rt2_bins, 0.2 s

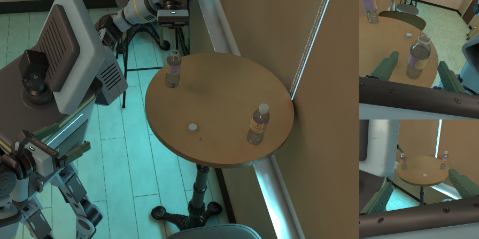R 284 -101 1428, 12 97 -19, 97 -8 21, 110. L 171 531 1251, 59 -71 -38, -77 -64 0, 78. Camera 872 -575 2379, -33 56 -77, 82 57 6

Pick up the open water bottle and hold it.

0 128 128 128 128 128 128 0 129 127 124 128 128 128 74
